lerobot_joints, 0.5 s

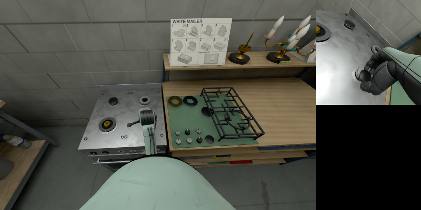R joints -8 3 130 2 -96 -2, 530 87 953, 1 0 -100, 98 19 1, 37, tips 20 26 149, 32 83 150, 8 81 150, -13 52 67. Torso joints 665. Base. Head -1 50. Camera 106 -1 1641, 64 -1 -77, -2 -100 0
{"j1.pos": -7.8, "j2.pos": 3.2, "j3.pos": 130.2, "j4.pos": 1.6, "j5.pos": -96.1, "j6.pos": -2.4, "grip.pos": 32, "thumb_x.pos": 20.3, "thumb_y.pos": 26.0, "thumb_z.pos": 148.9, "index_x.pos": 31.7, "index_y.pos": 82.6, "index_z.pos": 150.1, "middle_x.pos": 8.0, "middle_y.pos": 80.8, "middle_z.pos": 149.8, "ring_x.pos": -13.4, "ring_y.pos": 52.1, "ring_z.pos": 67.1, "t1.pos": 665.3, "forward.pos": 0.0, "left.pos": 0.0, "turn_left.pos": 0.0, "pan.pos": -1.1, "tilt.pos": 50.1}

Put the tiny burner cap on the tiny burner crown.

{"j1.pos": -29.5, "j2.pos": 9.1, "j3.pos": 121.8, "j4.pos": -16.4, "j5.pos": -96.1, "j6.pos": 20.3, "grip.pos": 19, "thumb_x.pos": 24.3, "thumb_y.pos": 61.0, "thumb_z.pos": 138.8, "index_x.pos": 28.9, "index_y.pos": 64.4, "index_z.pos": 145.0, "middle_x.pos": 7.4, "middle_y.pos": 66.0, "middle_z.pos": 144.5, "ring_x.pos": -13.4, "ring_y.pos": 52.2, "ring_z.pos": 67.2, "t1.pos": 665.3, "forward.pos": 0.0, "left.pos": 0.0, "turn_left.pos": 0.0, "pan.pos": -1.1, "tilt.pos": 50.1}
